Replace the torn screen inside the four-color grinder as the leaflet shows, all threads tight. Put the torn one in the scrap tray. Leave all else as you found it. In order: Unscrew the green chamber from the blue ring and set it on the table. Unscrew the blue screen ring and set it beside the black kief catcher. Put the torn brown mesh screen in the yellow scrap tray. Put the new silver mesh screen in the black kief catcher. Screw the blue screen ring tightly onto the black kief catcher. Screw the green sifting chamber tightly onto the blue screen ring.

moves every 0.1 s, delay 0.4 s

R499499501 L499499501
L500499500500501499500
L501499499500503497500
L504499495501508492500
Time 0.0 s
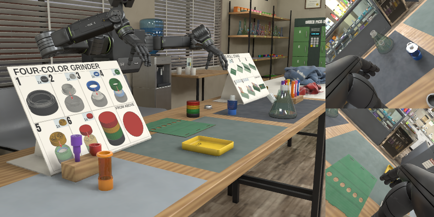C511 R475521594500600500583500444080t513490603i518589604m503589605r489590602l476588586e384503603 L564533691500600500417500556081t513510603i518411604m503410605r489410602l476412586e546500779

L507498491502515485500
L510496485504522477500
L512493480507529469500
L512490475510535461500
L510486471513541452500
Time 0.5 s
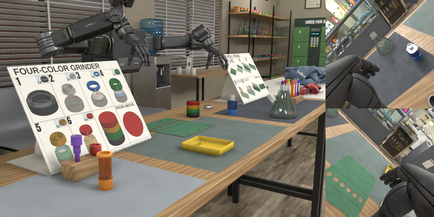C511 R474521594500600500583500444080t513490603i518589604m503589605r489590602l476588586e383503603 L565532689505600501420504560081t513510603i518411604m503410605r489410602l476412586e546500779

L504481465516546443500
L495477461520550434500
L483474457523553426500
L468474455525554417500
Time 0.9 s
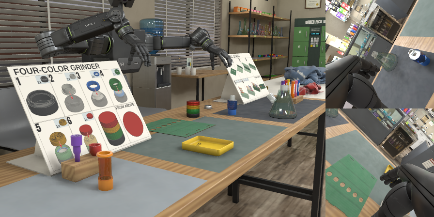C511 R474521594500600500583500444080t513490603i518589604m503589605r489590602l476588586e383503603 L570530682542591502451521584081t513510603i518411604m503410605r489410602l476412586e547500777

L449477455526555409500
L429483459524556401500
L410489466519555395500
L395498477513555392500e501495486
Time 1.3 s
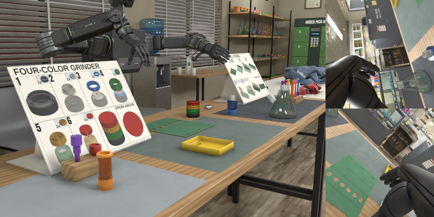C511 R474521594500600500583500444080t513490603i518589604m503589605r489590602l476588586e383503603 L570521668589539478521507598081t513510603i518411604m503410605r489410602l476412586e547499773

L387508491506555390500e500490484
L388517505499554390500e499482483
L398528519493554391500
L415539530490554394500
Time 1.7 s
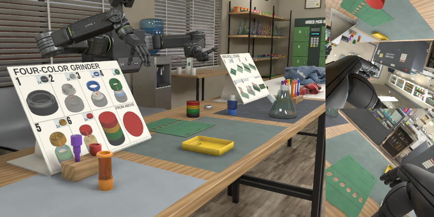C511 R474521594500600500583500444080t513490603i518589604m503589605r489590602l476588586e383503603 L546512652552459425543436564081t513510603i518411604m503410605r490410602l476412586e547496769

L437550538488553398500
L460557542487553404500
L482558543488552411500e491472489
L501554541489550418500e491476491
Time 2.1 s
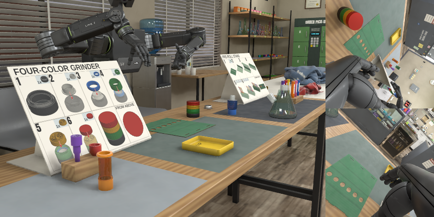C511 R474521594500600500583500444080t513490603i518589604m503589605r489590602l476588586e383502603 L506518652441466427476421556081t513510603i518411604m503410605r490410602l476412586e547487763

L515546536490546426500e490474491
L523537530492542435500e489474490
L528527524495537444500e489475491
L528519519497531453500e489477492
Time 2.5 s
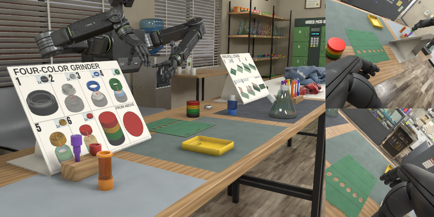C511 R474521594500600500583500444080t513490603i518589604m503589605r489590602l476588586e384503603 L492540667417550475458475587081t513510603i518411604m503410605r490410602l476412586e544477759

L526512514498525463500
L520507509498518473500
L513503506499512483500
L506501504500506491500
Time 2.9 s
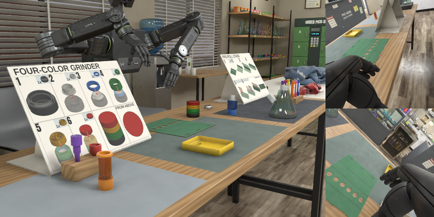C511 R474521594500600500583500444080t513490603i518589604m503589605r489590602l476588586e384503603 L501554678468595498497501600081t513510603i518411604m503410605r489410602l476412586e541469757

hold
hold
hold
hold
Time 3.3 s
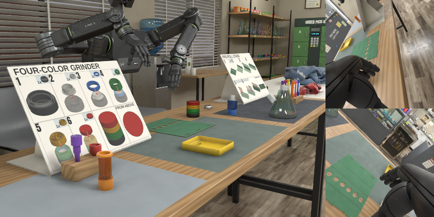C511 R474521594500600500583500444080t513490603i518589604m503589605r489590602l476588586e384503603 L509556681498600500518501598081t513510603i518411604m503410605r489410602l476412586e539466756

hold
hold
L499499502
hold
hold
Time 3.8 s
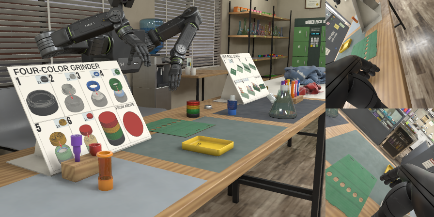C511 R474521594500600500583500444080t513490603i518589604m503589605r489590602l476588586e384503603 L509556681500600500519500598081t513510603i518411604m503410605r489410602l476412586e539465756

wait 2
B506496500
B517489500
B529481500
B538475500
B545470500
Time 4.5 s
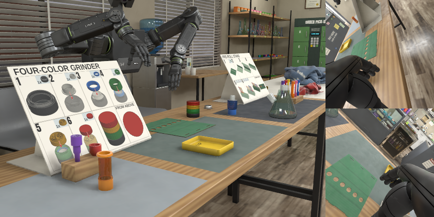C511 R474521594500600500583500444080t513490603i518589604m503589605r489590602l476588586e384503602 L509556681500600500519500598081t513510603i518411604m503410605r490410602l476412586e539465755

B550467500
B552466500
B550468500
B545471500
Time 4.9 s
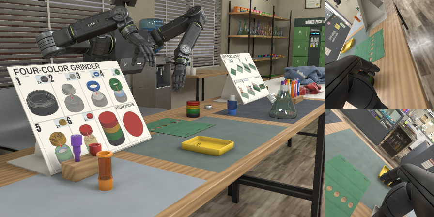C511 R482521576500600500583500444080t513490603i518589604m503589605r489590602l476588586e391503585 L517556663500600500519500598081t513510603i518411604m503410605r489410602l476412586e546465738

B538475500
B528481500
B516489500
hold
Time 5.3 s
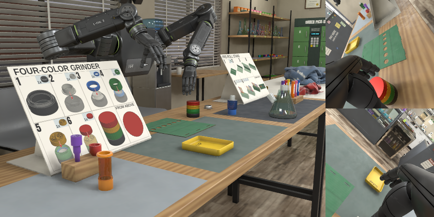C511 R492522552500600500583500444080t513490603i518589604m503589605r489590602l476588586e401503562 L527557639500600501519499598081t513510603i518411604m503410605r489410602l476412586e556465715

hold
hold
hold
hold
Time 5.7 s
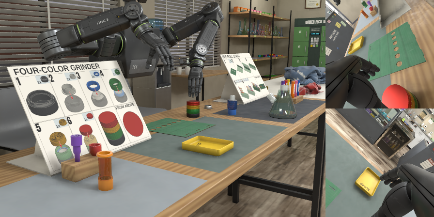C511 R495522544500600500583500444080t513490603i518589604m503589605r489590602l476588586e404503553 L530556630500600501519499598081t513510603i518411604m503410605r489410602l476412586e560465707

hold
hold
hold
L501504505t500496501i500504501m500504500r500504500l500503502e505509505
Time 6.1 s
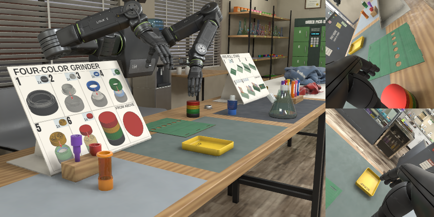C511 R495521544500600500583500444080t513490603i518589604m503589605r489590602l476588586e405503554 L530556631500600500519500598081t513510603i518411604m503410605r489410602l476412586e560465706

L503511507t500490501i500510501m500510500r500510500l500507504e511522510
L503524507t500489501i500513501m500512500r500512500l500509504e519542513
L502535505t500488500i500512500m500512500r500512500l501510504e522556512
L501538503t500489500i500511500m500512500r500512500l501509502e518558506
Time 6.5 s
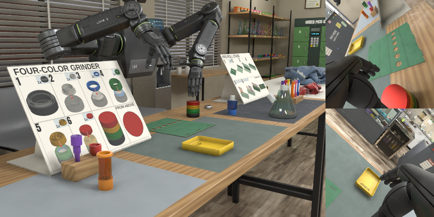C511 R495521544500600500583500444080t513490603i518589604m503589605r489590602l476588586e404503554 L530557631500600500519500598081t513509604i518412605m503411605r490411602l476413586e560466707

L500533502t500489500i500511500m500512500r500512500l500509501e512547504
L500523502t500497500i500501500m500501500r500504500l500504500e507533504
L500514502t500482498i499508499m500503499e504523504
L500508503t502467493i499516498m500507498r500499500
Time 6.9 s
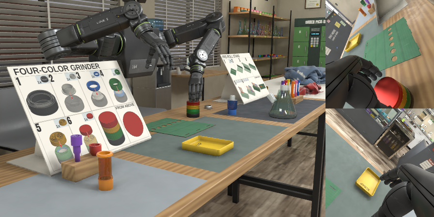C511 R495521544500600500583500444080t513490603i518589604m503589605r489590602l476588586e405503553 L531566633500600501519500598055t513495605i518427606m503426605r490427602l477425591e566482710

Lt503461489i499521497m500511498r500504499
Lt503463490m501512499r500506499
Lt503461488i499525496m501516498l500504500
Lr501506500
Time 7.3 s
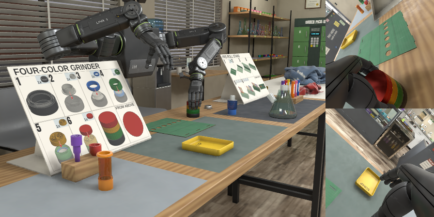C511 R495521544500600500583500444080t513490603i518589604m503589605r489590602l476588586e404503554 L531572633500600500519500598052t513491604i518428605m503426605r489431602l477429591e568491712

hold
hold
hold
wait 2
L501505501
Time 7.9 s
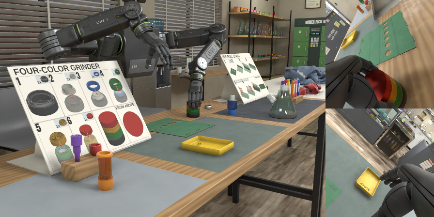C511 R495521544500600500583500444080t513490603i518589604m503589605r489590602l476588586e405503553 L531572633500600500519500598051t514491605i518428605m503427605r489432602l477433591e568491712

L501508501
L501511501
L500513502500499500500
L501515502501493500500t503459487i499523496m500514498
L501513501501486500500
L501510501500476500500
L502511501500468500500
L502511501500458501500
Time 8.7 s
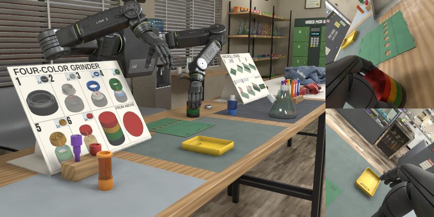C511 R495521544500600500583500444080t513490603i518589604m503589605r489590602l476588586e405503553 L531574633500600500519500598050t514490605i518429605m503427605r489432602l477433591e569494712

L502510501501451501500e498535480
L502510502500446501500e496526465
L500510501501444501500e493495439
L499509501501441501500e479449407
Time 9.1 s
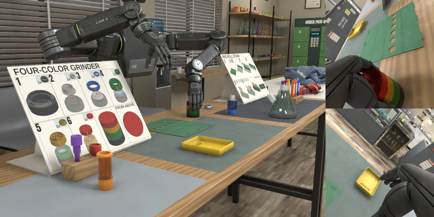C511 R495521544500600500583500444080t513490603i518589604m503589605r489590602l476588586e405503553 L530574633501600500492500600050t512491604i518429605m503427605r489432602l477433591e569504713

L500508502501435500500e460418389
L503507503501430499500e444423396
L503505504502426498500e443447419
L503505504502425498500e451472442
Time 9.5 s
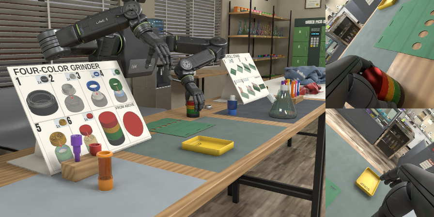C511 R495521544500600500583500444080t513490603i518589604m503589605r489590602l476588586e405503553 L530574632499600500436500577050t515490604i518428605m502427605r489432602l477433591e567503696

L502505505501426499500e462488459
L501505505501426500500e472496471
L500505504501426500500t499460487r500506499e482504480
L500505504501426500500e491507488
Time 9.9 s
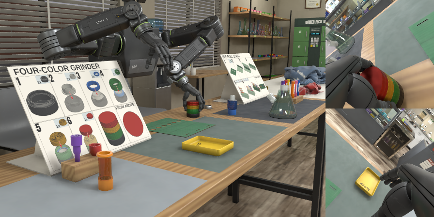C511 R495522544500600500583500444080t513490603i518589604m503589605r489590602l476588586e405503553 L531574632499600500400499507050t516490604i518428605m502427605r489432602l477433591e551481667

L500505504500426500500e500512495
L499505504500426500500e509515503
L499505504500426500500e520521513
L499505504500427500500e527522522
